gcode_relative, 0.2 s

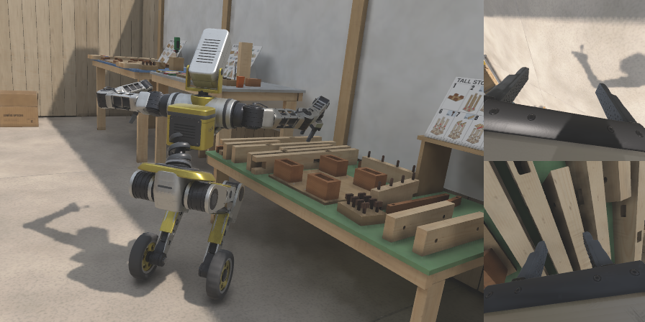R 622 -362 162, 21 35 -91, 65 65 40, 59. L 428 591 186, 24 55 -80, -72 -45 -52, 110. Base. Camera -1600 -698 595, 92 28 -26, 31 -95 8

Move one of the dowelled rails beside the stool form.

T2 G91 G1 X0.9 Y0.0 Z0.1
M100 (base) -16.8 0.7 -5.0
